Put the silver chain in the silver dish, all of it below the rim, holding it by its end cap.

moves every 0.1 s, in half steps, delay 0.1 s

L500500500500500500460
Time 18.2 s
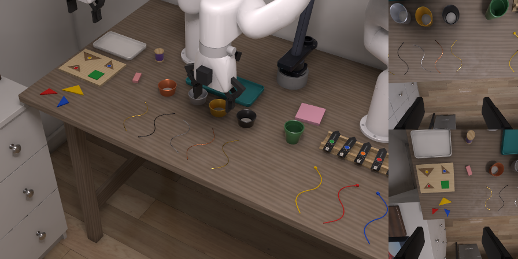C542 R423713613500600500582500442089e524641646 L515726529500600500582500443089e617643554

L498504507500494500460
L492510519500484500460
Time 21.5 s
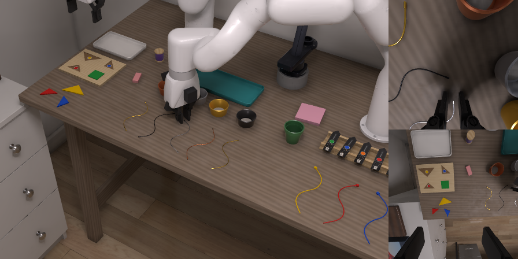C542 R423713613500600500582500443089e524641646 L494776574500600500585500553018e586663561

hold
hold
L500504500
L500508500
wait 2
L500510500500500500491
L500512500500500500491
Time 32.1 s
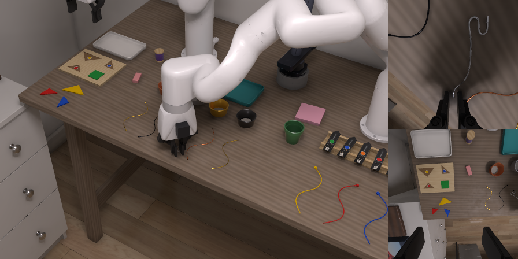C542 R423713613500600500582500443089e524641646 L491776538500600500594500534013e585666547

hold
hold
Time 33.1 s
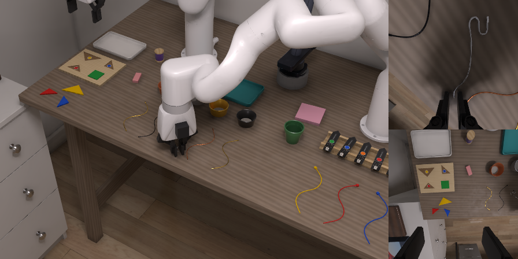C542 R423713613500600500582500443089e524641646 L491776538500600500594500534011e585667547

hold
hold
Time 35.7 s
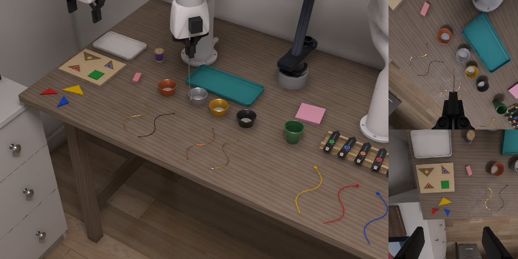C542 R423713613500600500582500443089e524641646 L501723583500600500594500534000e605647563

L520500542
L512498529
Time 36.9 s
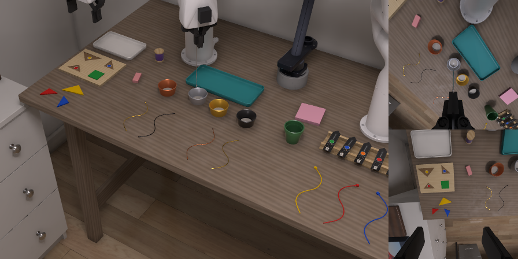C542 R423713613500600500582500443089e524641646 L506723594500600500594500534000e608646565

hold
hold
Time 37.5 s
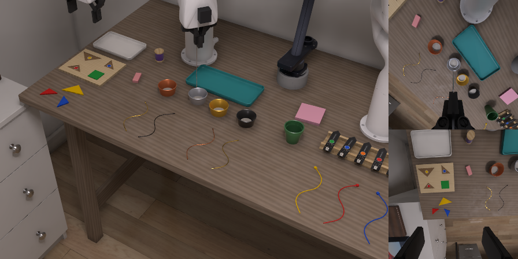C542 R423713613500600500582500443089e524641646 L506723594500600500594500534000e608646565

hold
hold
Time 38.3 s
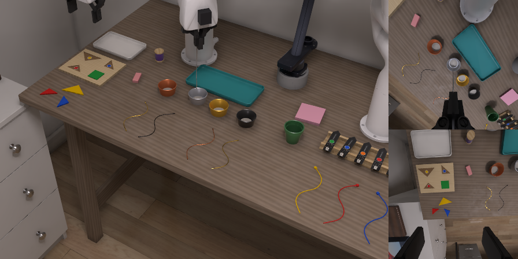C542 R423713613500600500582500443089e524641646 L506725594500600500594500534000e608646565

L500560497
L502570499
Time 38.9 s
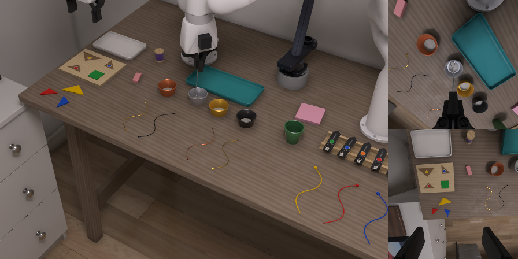C542 R423713613500600500582500443089e524641646 L506744593500600500594500534000e603649564

L499572508e473518508
L497570515
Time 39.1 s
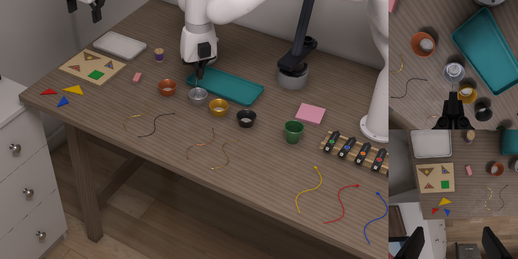C542 R423713613500600500582500443089e524641646 L506752593501600500594500534000e600650564

L495564519
L492558516
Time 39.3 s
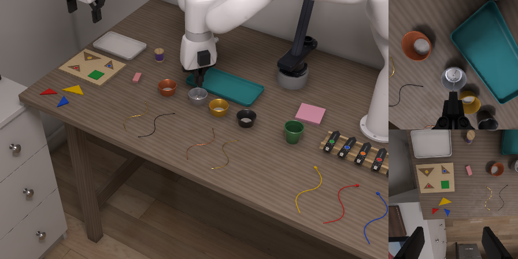C542 R423713613500600500582500443089e524641646 L506759594501600500594499534000e597652565

L494548512
L498540507
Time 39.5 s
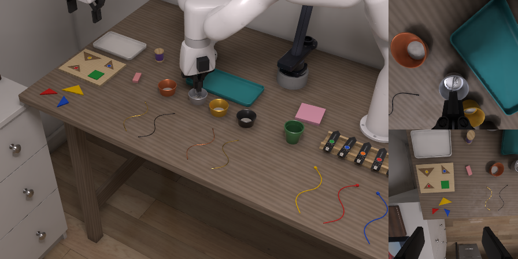C542 R423713613500600500582500443089e524641646 L505765596501600500594500534000e594655566

L500530503
L501522502
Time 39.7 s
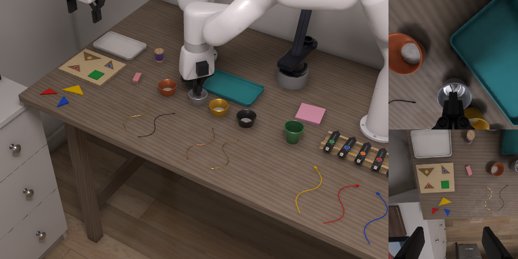C542 R423713613500600500582500443089e524641646 L505769597500600500594500534000e592657566

L500510500
hold
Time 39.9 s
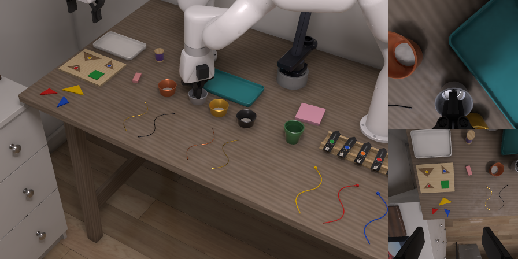C542 R423713613500600500582500443089e524641646 L505772597500600500594500534000e591658566

hold
hold
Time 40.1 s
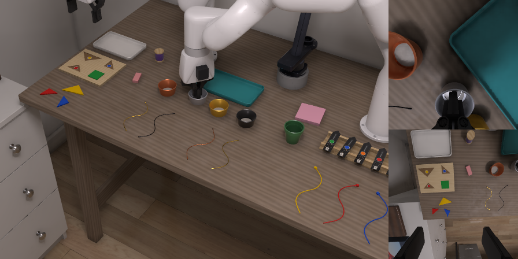C542 R423713613500600500582500443089e524641646 L505772597500600500594500534000e591658566

hold
L500500500500500500510
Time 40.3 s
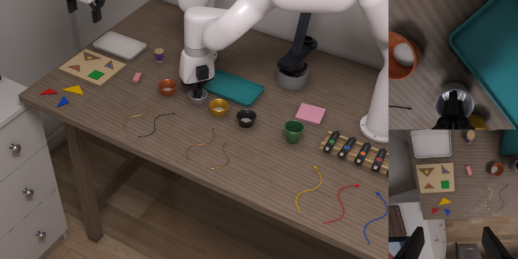C542 R423713613500600500582500443089e524641646 L505773597500600500594500534000e591658566

L500500500500500500503
hold
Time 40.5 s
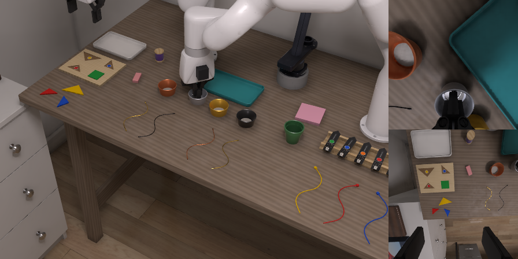C542 R423713613500600500582500443089e524641646 L505772597500600500594500534000e591658566

hold
hold
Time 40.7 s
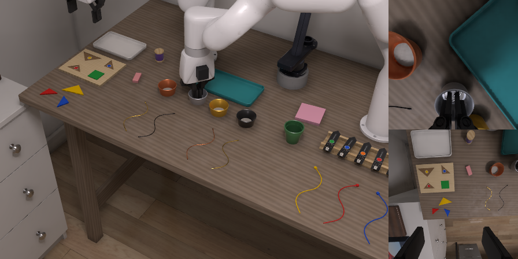C542 R423713613500600500582500443089e524641646 L505773597500600500594500534008e591658566

hold
hold
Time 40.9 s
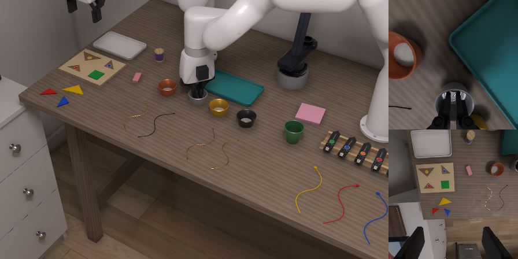C542 R423713613500600500582500443089e524641646 L505773597500600500594500534008e591658566

hold
L500472500500500500540
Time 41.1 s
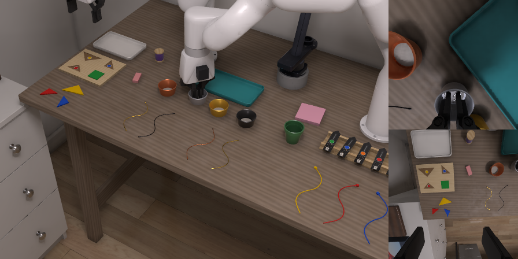C542 R423713613500600500582500443089e524641646 L505773597500600500594500534008e591658566

L500442500500500500540
L496408501501500502540
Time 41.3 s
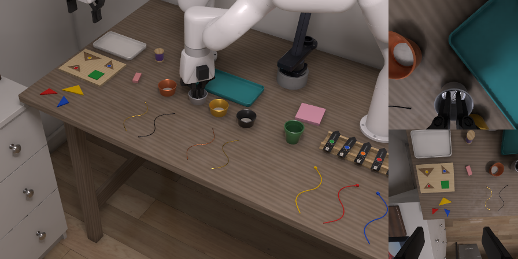C542 R423713613500600500582500443089e524641646 L505771597501600500594499534008e591657566

L500402500502500499540
L499402498500500500540
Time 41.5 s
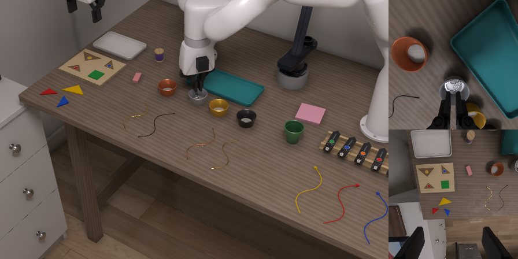C542 R423713613500600500582500443089e524641646 L505760597500600500594500534008e597653566

L500412500499500498540
L501432502499500498540
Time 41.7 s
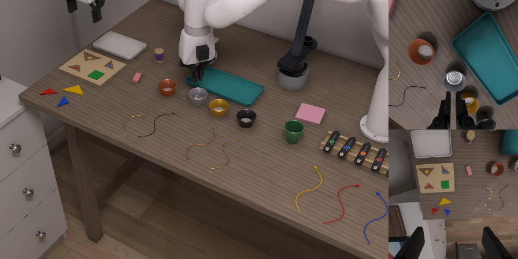C542 R423713613500600500582500443089e524641646 L505752597499600500594501534008e599651565

L499448498499500498540
L500472500502500499540
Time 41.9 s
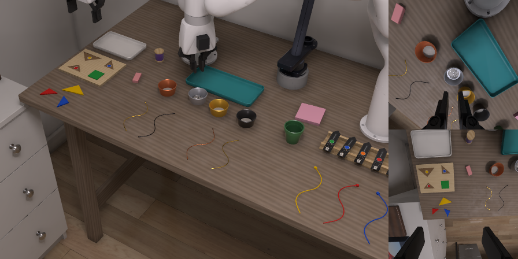C542 R423713613500600500582500443089e524641646 L505745597500600500594500534020e601649566

L500490500502500499540
L499500498500500500540
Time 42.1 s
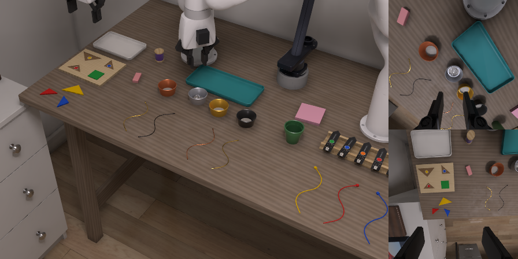C542 R423713613500600500582500443089e524641646 L505741597500600500594500533042e602649565

L500500500500500500540
L501500502500500500534
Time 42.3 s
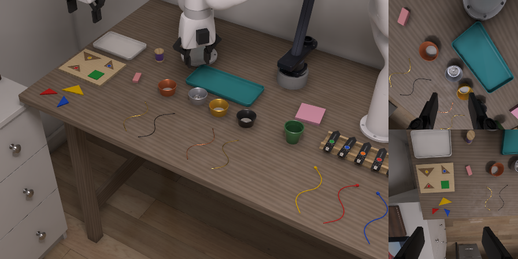C542 R423713613500600500582500443089e524641646 L505741597500600500594500533060e602649565

hold
hold
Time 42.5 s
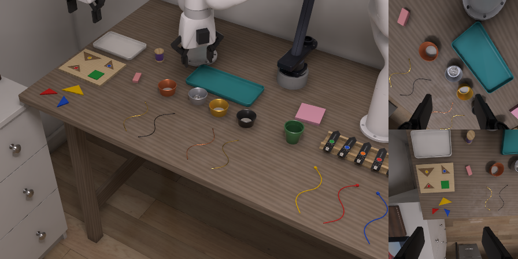C542 R423713613500600500582500443089e524641646 L505741597500600500594500534073e602649565

hold
hold
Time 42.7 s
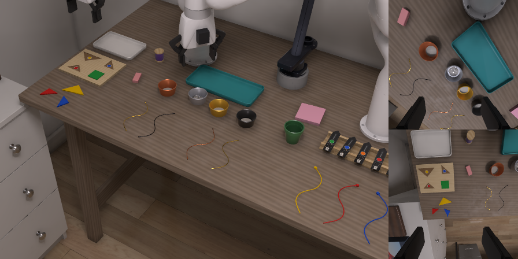C542 R423713613500600500582500443089e524641646 L505741597500600500594500534089e602649565

hold
hold
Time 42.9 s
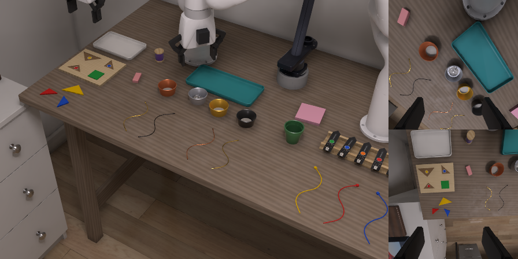C542 R423713613500600500582500443089e524641646 L505741597500600500594500534089e602649565

hold
hold
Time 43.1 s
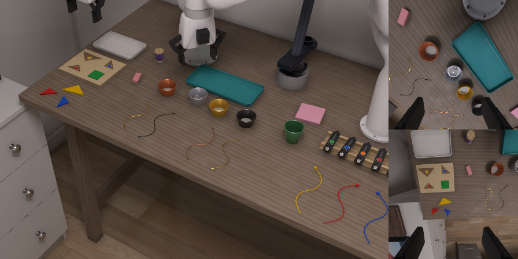C542 R423713613500600500582500443089e524641646 L505741597500600500594500534089e602649565

hold
hold
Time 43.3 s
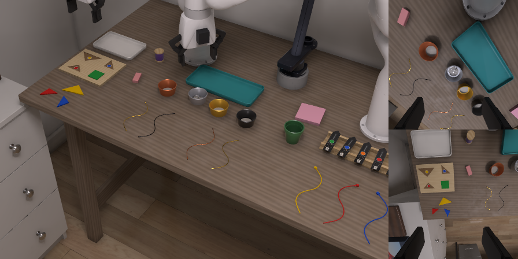C542 R423713613500600500582500443089e524641646 L505741597500600500594500534089e602649565

hold
hold
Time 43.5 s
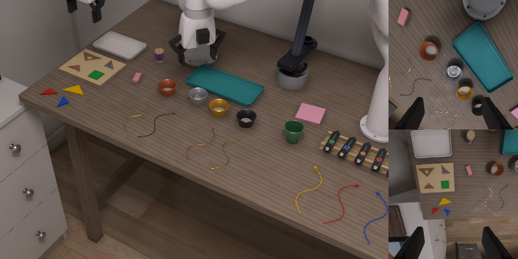C542 R423713613500600500582500443089e524641646 L505741597500600500594500534089e602649565

hold
hold
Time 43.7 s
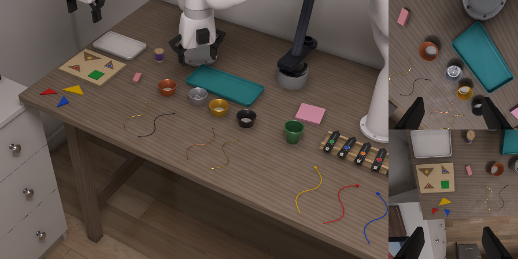C542 R423713613500600500582500443089e524641646 L505741597500600500594500534089e602649565

hold
hold
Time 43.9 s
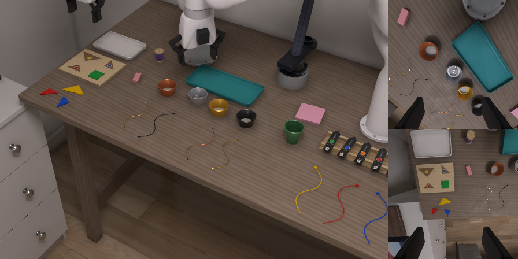C542 R423713613500600500582500443089e524641646 L505741597500600500594500534089e602649565

hold
hold
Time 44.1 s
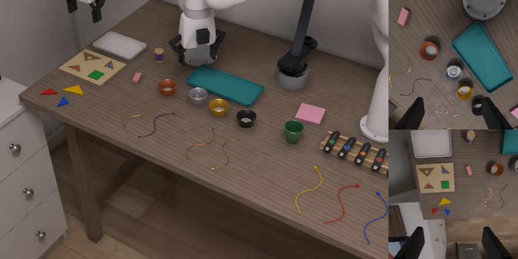C542 R423713613500600500582500443089e524641646 L505741597500600500594500534089e602649565

hold
hold
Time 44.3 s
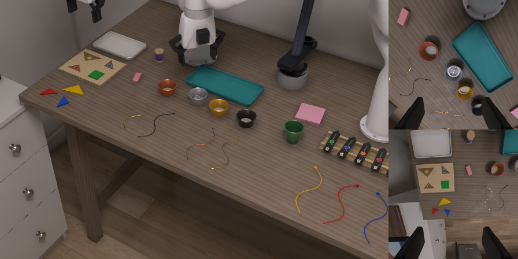C542 R423713613500600500582500443089e524641646 L505741597500600500594500534089e602649565

hold
hold
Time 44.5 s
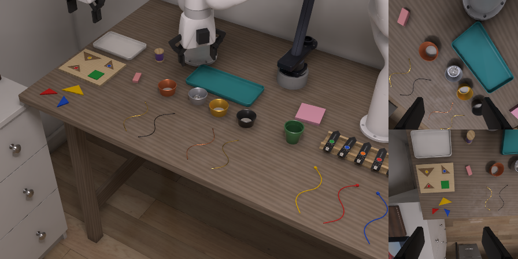C542 R423713613500600500582500443089e524641646 L505741597500600500594500534089e602649565

hold
hold
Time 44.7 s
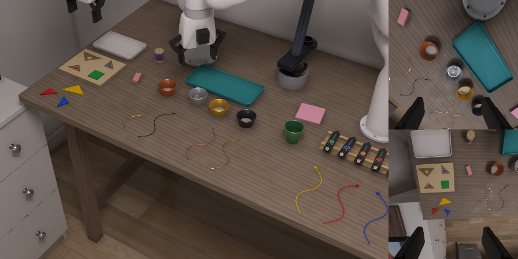C542 R423713613500600500582500443089e524641646 L505741597500600500594500534089e602649565

hold
hold
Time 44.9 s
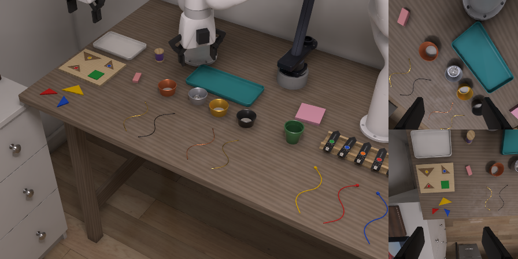C542 R423713613500600500582500443089e524641646 L505741597500600500594500534089e602649565

hold
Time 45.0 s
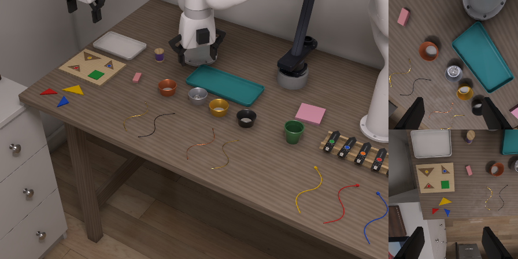C542 R423713613500600500582500443089e524641646 L505741597500600500594500534089e602649565

hold
hold
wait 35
done
